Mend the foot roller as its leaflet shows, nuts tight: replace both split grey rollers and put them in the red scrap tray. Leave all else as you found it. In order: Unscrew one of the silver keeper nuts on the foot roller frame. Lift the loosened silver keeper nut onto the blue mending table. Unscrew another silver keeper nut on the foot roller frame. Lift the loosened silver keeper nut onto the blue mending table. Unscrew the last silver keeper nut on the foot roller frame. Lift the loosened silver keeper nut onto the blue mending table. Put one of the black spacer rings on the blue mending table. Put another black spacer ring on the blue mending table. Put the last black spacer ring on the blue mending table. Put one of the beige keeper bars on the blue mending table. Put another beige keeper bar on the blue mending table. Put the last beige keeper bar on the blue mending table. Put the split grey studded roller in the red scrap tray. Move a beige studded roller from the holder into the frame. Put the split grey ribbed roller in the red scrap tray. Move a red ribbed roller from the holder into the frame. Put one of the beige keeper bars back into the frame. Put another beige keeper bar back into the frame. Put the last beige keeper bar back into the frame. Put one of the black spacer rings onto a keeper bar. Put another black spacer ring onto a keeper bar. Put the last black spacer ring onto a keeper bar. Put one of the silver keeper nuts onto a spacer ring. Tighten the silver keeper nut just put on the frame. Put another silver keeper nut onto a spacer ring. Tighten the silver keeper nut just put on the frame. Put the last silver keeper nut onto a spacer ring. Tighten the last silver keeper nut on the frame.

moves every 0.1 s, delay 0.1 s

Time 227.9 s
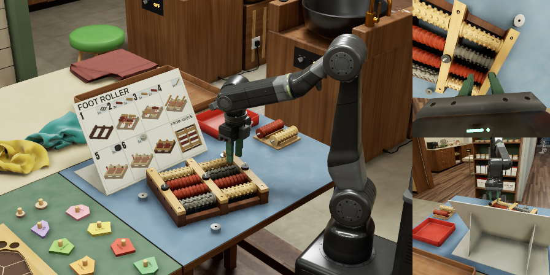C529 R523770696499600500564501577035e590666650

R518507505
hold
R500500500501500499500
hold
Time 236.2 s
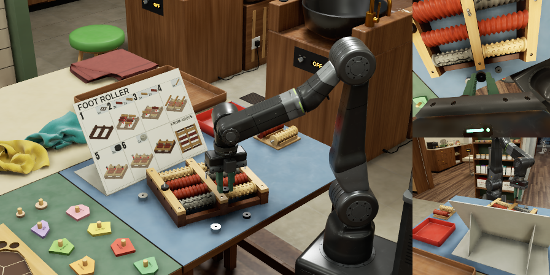C529 R513775649500600501593500537021e590666643

R506546489
R502538497
R501524500
R501511500500500500519
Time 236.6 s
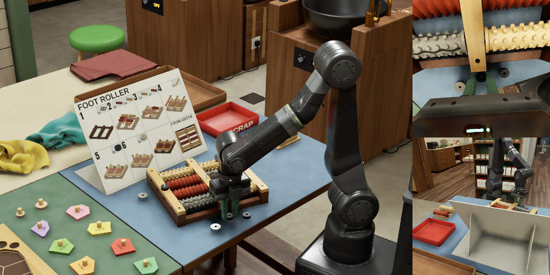C529 R514791646500600500591500542021e579668641

R501504500
hold
hold
hold
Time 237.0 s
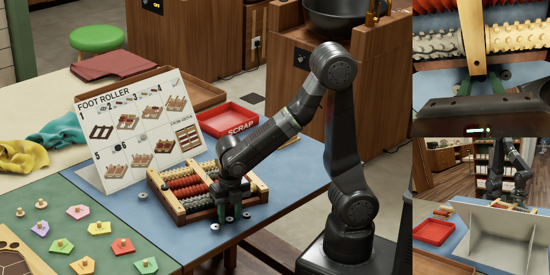C529 R514793646500600500591500542040e578668641

hold
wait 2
R500490501
R500479501
R501468500
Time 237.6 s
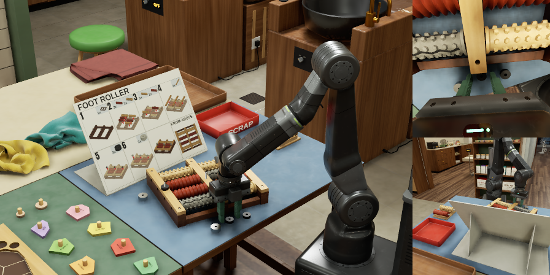C529 R514788646500600500591500542040e582667641

R499463501500499500495
R487466507500497500500
R473474513500494500500
R460483518500491500500
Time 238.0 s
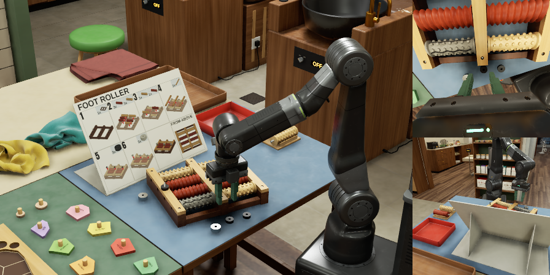C529 R508774649499600500589500546035e586666643

R452489522500488500500
R449493524500488500500
R449496525500488500500
R449499525500487500500
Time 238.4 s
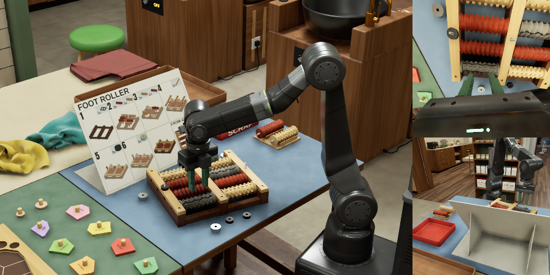C529 R486770659500600499579500561035e567671644

R451501523501488501500
R459503519501490501500
R470504514500493501500
R485503508500496501500
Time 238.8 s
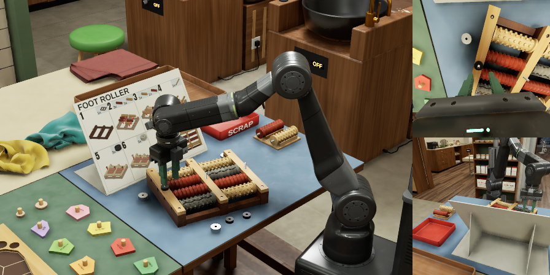C529 R467772668500600500568500573035e551678647

R496500503
hold
hold
hold
hold
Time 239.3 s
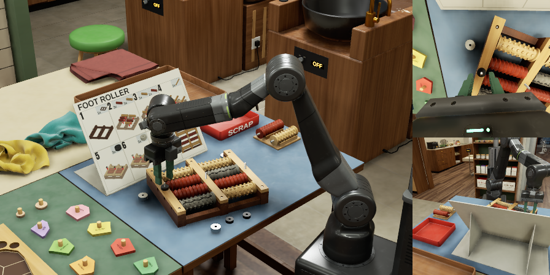C529 R466772668499600500567500574035e550679648

R502499500
R503499500
hold
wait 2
R501508500
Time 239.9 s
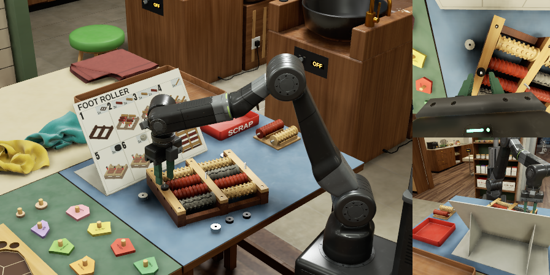C529 R466772668499600500567500574035e550679648

R501517500
R501516500
R501509500500500500476
hold
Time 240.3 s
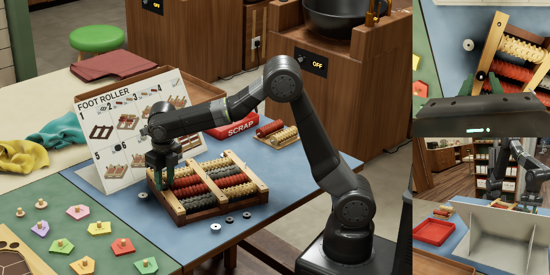C529 R466778668500600500567500574035e548680648

hold
hold
hold
hold
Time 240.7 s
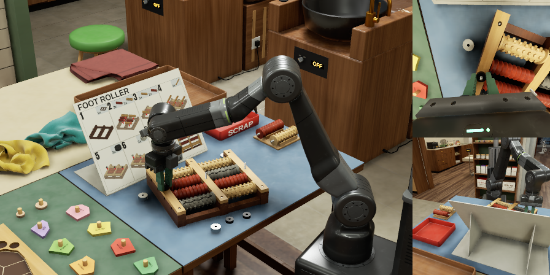C529 R466778668500600500567500574021e547680648

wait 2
R501494500
R501487500
R502480500
R500477499500497500500
R490483495500481500500
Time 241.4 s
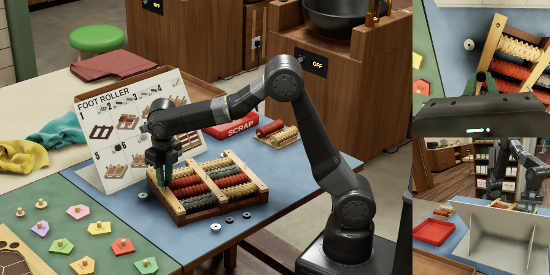C529 R466772668499600500567500574021e550679648

R481493491500463500500
R479508489500452500500
R481521491500446500500
R486529493500443500500
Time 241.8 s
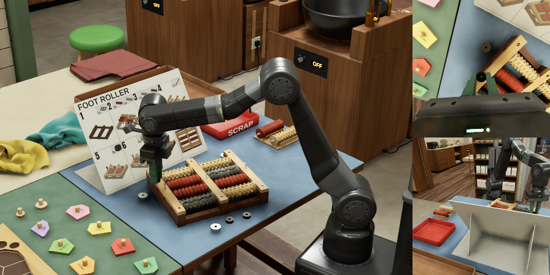C529 R458772664500600500514500599021e542684646

R491532495500444501500
R496533497500448501500
R499531499500456501500
R500521500500474501500
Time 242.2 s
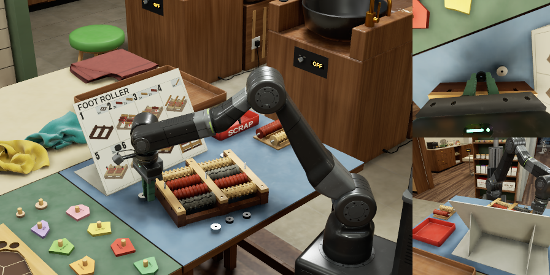C529 R454787662500600500437500578021e535689645

R501509501
R501504500500499500500
R501505500500500500519
hold
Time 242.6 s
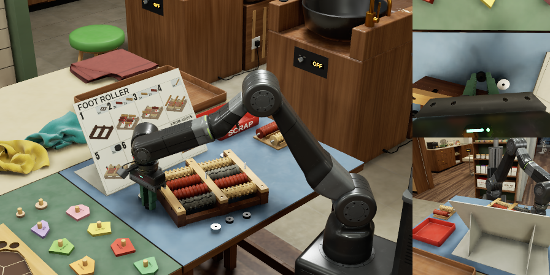C529 R454792662500600500426500568021e534690645

hold
hold
hold
hold
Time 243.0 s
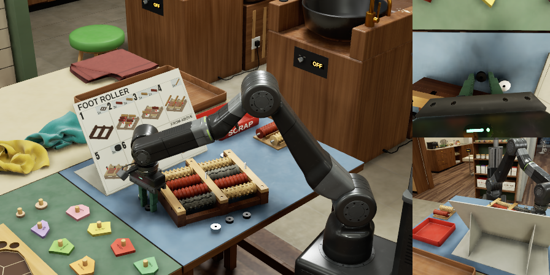C529 R454792662500600500426500568040e534690645

hold
hold
R501487500
R501472500
R502458500
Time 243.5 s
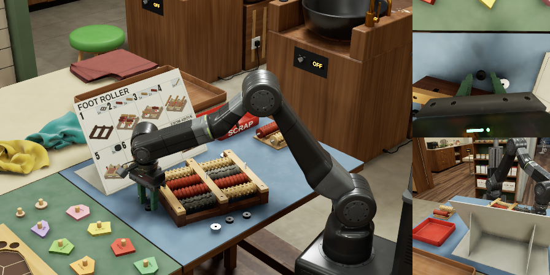C529 R454787662500600500427500568040e536688645

R504452502500502500500
R517461508500510500500
R532475515500520500500
R545485520500530500500
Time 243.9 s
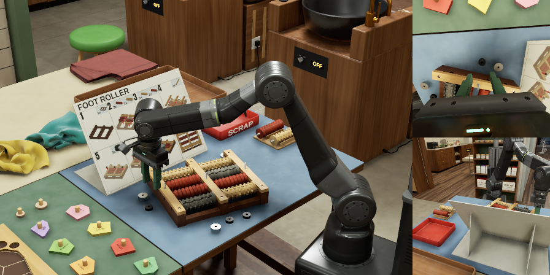C529 R461770666499600500438500579040e546681647

R552490523500538500500
R554494525500541499500
R554496525500541499500
R554497524500541500500
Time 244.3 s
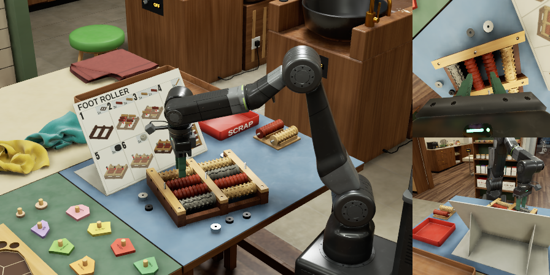C529 R484768677500600500494500600040e565672650

R555498524500542500500
R555500525500542499500
R554501525500541499500
R553502525500541500500
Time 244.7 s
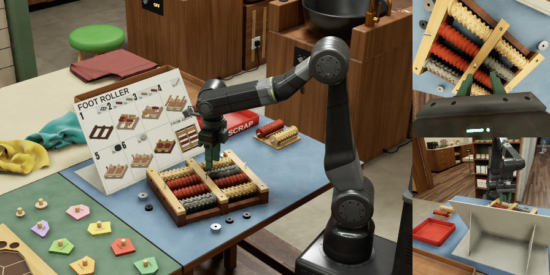C529 R505768686500600500549500587040e578668650

R552504524500540500500
R544508519500534499500
R532510514500525499500
R516507508500513499500
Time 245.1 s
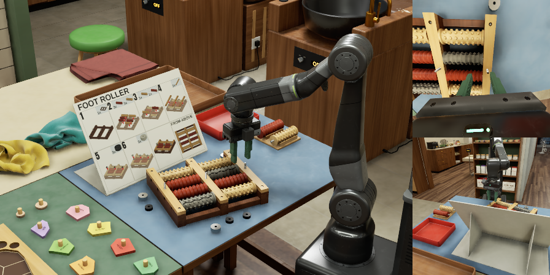C529 R527771696499600500589501545040e592666650

R505502503
hold
hold
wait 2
R499500500
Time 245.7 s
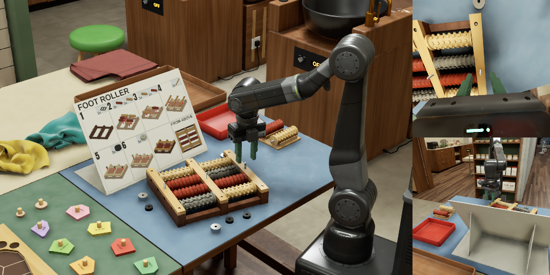C529 R528771697500600500591500542040e592666650

hold
hold
hold
R500514500
R499526500
